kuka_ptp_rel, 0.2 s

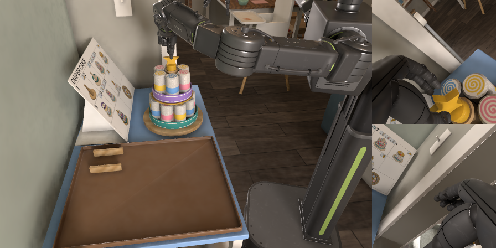R joints 138 71 -111 130 -108 72 -118, 477 -251 1174, 26 0 -97, 97 0 26, 81, tips 13 -10 103, 18 89 104, 3 89 105, -11 90 102, -24 88 86. L joints 100 30 -91 77 115 -59 -30, 594 45 1085, 5 -5 -100, -31 95 -6, 33, tips 12 -18 104, 20 -63 105, 5 -63 105, -8 -35 50, -18 -34 45. Torso joints 714. Base. Camera 331 941 1447, 19 -79 -59, -97 -23 0

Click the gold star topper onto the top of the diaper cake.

R: PTP_REL {A1 0.01, A2 -0.04, A3 0.01, A4 0.02, A5 0.00, A6 0.03, A7 0.05}
L: PTP_REL {A1 1.76, A2 2.64, A3 1.53, A4 0.99, A5 1.04, A6 -3.17, A7 -0.30}
L: GRIP(44.0)
L: SET_thumb({thumb_x 0.0, thumb_y 1.2, thumb_z 0.1})
L: SET_ring({ring_x 0.0, ring_y 0.5, ring_z 1.6})
L: SET_little({little_x 0.0, little_y 0.5, little_z 1.2})
